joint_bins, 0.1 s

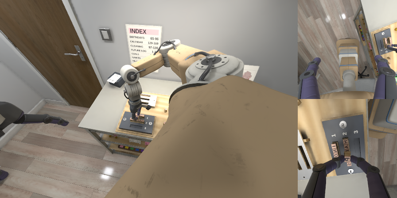R joints 65 56 -90 113 -76 -20 46, 292 -340 110, -1 0 -100, -15 99 1, 8, tips 0 -13 146, 0 12 147. L joints 131 -12 -108 80 -70 44 -87, 347 -2 409, 0 0 -100, 0 -100 0, 126, tips 0 75 146, 0 -74 147. Torso joints 653. Base. Head -60 50. Camera 54 -70 698, 32 -56 -77, -87 -50 0

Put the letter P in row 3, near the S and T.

131 115 118 118 135 128 118 0 128 128 128 128 128 128 128 128 128 128 128 128 128 255 128 128 128 128 128 128 128 128 128 128 128 128
